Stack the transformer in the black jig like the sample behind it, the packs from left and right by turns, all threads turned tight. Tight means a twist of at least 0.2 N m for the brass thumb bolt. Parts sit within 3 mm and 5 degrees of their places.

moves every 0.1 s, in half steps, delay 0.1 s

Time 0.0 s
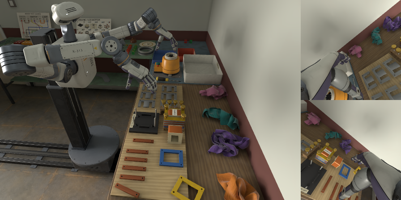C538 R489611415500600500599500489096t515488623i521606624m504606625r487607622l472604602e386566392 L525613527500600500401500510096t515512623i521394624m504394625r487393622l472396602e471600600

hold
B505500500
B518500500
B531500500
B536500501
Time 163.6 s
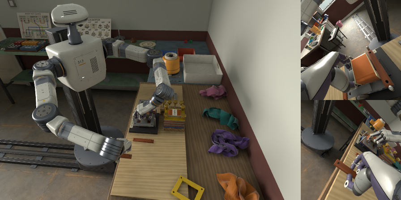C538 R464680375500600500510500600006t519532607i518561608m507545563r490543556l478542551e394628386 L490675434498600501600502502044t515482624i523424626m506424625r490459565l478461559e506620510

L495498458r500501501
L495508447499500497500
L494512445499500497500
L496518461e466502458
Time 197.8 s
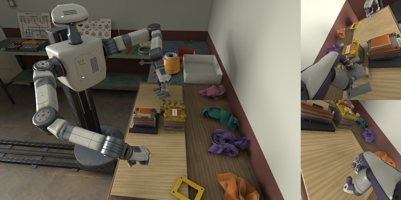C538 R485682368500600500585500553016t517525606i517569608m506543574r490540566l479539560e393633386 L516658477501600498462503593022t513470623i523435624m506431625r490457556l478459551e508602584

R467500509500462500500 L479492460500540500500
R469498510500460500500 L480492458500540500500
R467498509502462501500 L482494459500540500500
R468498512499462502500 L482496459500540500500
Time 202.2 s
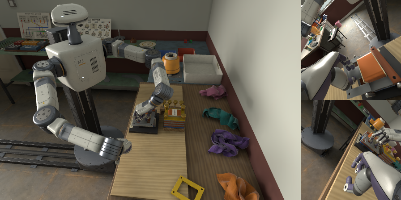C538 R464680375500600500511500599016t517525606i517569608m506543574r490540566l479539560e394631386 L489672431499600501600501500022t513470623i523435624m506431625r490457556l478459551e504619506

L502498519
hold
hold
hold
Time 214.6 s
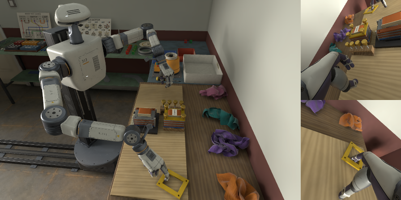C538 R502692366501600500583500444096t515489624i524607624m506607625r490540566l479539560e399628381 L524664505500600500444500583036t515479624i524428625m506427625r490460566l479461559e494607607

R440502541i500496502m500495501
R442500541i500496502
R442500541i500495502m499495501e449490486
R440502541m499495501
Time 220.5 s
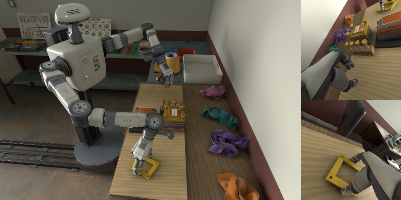C538 R492689373499600499446498416088t515497625i524600626m506600625r491540558l479540552e423632397 L524664505500600500444500583036t515479624i524428625m506427625r490460566l479461559e494607607

R501454547500492500500r499501499l500501499
R500454568500488500500e498472490
R500452586500484500500e502456492
R500452597500482500500t500527501r500501499l500501499e510438498
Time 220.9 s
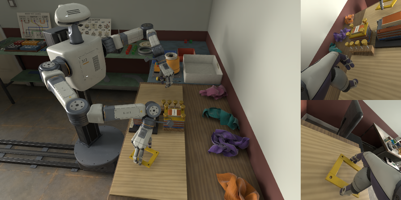C538 R492681383499600498451498413088t515497625i524600626m506600625r490541557l479541552e422629396 L524664505500600500444500583036t515479624i524428625m506427625r490460566l479461559e494607607

R500450601500480500500e515428505
R500450601500480500500e520424514 Le501502498
R500452601502482501500e523422522
R502452602502482501500e525414531
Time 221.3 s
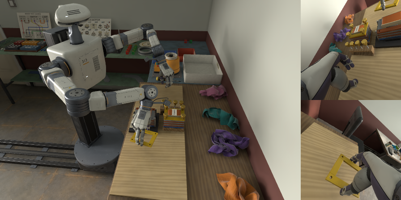C538 R491671406500600498465498406088t515497625i524600626m506600625r490542556l478542551e426611397 L524663505500600500444500583036t515479624i524428625m506427625r490460566l479461559e494607606

R501454604502482501500e527412541
R501456604502482501500e529412553
R501466604502480501500e530428555
R500482601500480500500e529462548
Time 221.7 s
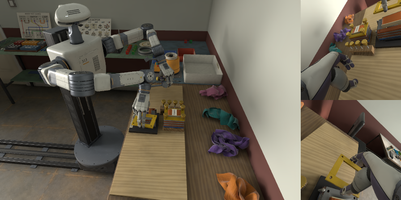C538 R492663425500600498476498403088t515497625i524600626m507600625r490542556l478542551e430598404 L524664505500600500444500583036t515479624i524428625m506427625r490460566l479461559e494608607

R500494592500482500500e529488542
R500502577502486501500e525498536
R500514553502490501500
R499522530
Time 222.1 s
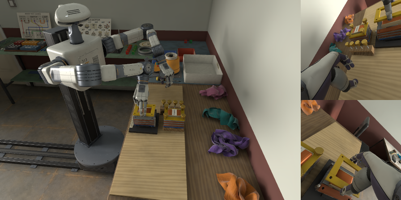C538 R491663442500600498488498401088t515497625i524600626m507600625r490542556l478542551e436593414 L524664505500600500444500583036t515479624i524428625m506427625r490460566l479461559e494608607

R499518513500498500500
hold
hold
hold
R501504503501500503500
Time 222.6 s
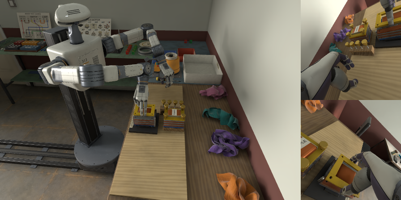C538 R491666445500600498490498401088t515497625i524600626m507600625r490542556l478542551e438595416 L524664505500600500444500583036t515479624i524428625m506427625r490460566l479461559e494608607

R501510503502500505500
R501516503502500505500
R499520502
R499520502
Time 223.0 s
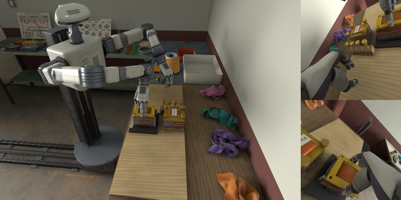C538 R491669446497600500490499401088t515497625i524600626m507600625r490542556l478542551e439596416 L524664505500600500444500583036t515479624i524428625m506427625r490460566l479461559e494608607

R500516500
R500508500
hold
hold
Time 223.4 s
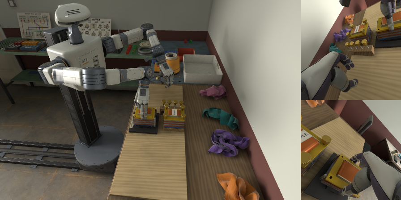C538 R491672446497600500490499401088t515497625i524600626m507600625r490542556l478542551e440599416 L524664505500600500444500583036t515479624i524428625m506427625r490460566l479461559e494608607

hold
R500500500t501514501i500493501m499493500
Rt501500500i500499500m500499500
Rt500498500i500502500m500502500
Rt500496500i500504500m500504500
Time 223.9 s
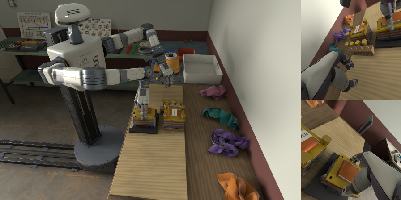C538 R491672446497600499490499401090t515495624i524601625m506601625r490542556l478542551e440599417 L524664505500600500444500583036t515479624i524428625m506427625r490460566l479461559e494608607

Rm500504500
Rt500498500i500501500
Rt500498500m500501500r500499502l500499501
R498500499t500498499r500499506l501498505
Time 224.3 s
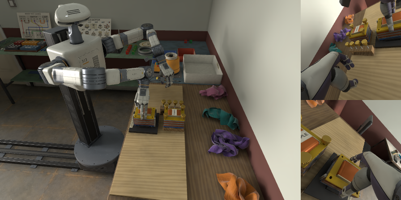C538 R491672446497600499490499401096t515491624i524603625m506605625r490542556l478542551e440599417 L524664505500600500444500583036t515479624i524428625m506427625r490460566l479461559e494608607

Ri500501500l500498504
Rr500499504
Rr500500502l501498503
Rr500500502
R500498500r500500502
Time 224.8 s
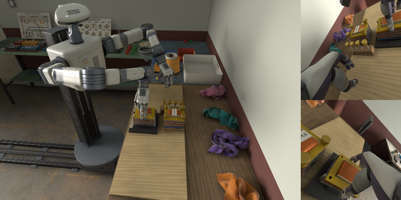C538 R491672446497600499490499401096t515490623i524603625m506605625r490540562l478539555e440599416 L524664505500600500444500583036t515479624i524428625m506427625r490460566l479461559e494608607

Rr500500502l500500501
Rr500500502l500501501
Rr500500502
Rl500501501
R500492500 L500500491500508500500
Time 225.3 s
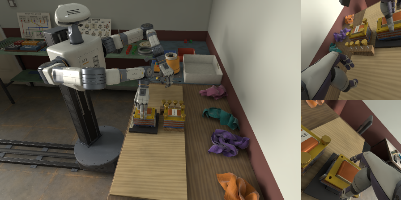C538 R491671446497600499490499401096t515490623i524603625m506605625r490540565l479538558e440598416 L524664505500600500444500583036t515479624i524428625m506427625r490460566l479461559e494608607

R500474500l500500501 L496500474500524500500
R500464496500496500500l500500501 L494498455500544500500
R500468491500488500500 L494498440499558502500
R497480479500472500500 L494498431501566503500
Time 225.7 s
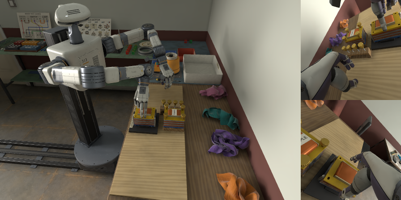C538 R491666445497600499491499400096t515490623i524603625m506605625r490540566l479539559e438595415 L523663499500600500463500593036t515479624i524428625m506427625r490460566l479461559e498607600

R495492463500452500500e461476456 L494498427501568503500e538498423
R492498446500436500500e441474436 L491498428499570502500e535504415
R489498438501424498500e423480423 L491498428499570502500
R488498435501420498500e406490413 L491498428500570500500
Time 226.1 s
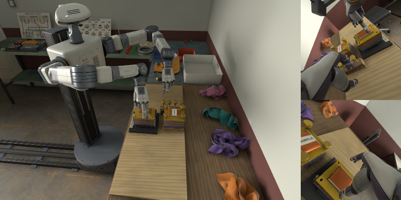C538 R490665437497600498528499404096t515490623i524603625m506605625r490540566l479539560e427591403 L521663484498600501511499599036t515479624i524428625m506427625r490460566l479461559e506608583

R488498435501418498500e399498419 L493498429500570500500
R488500435500418500500e391506422 L492504439499560502500
R487500432500416500500e387512431 L495514458499544502500
R486498434501416498500 L497514477500524500500
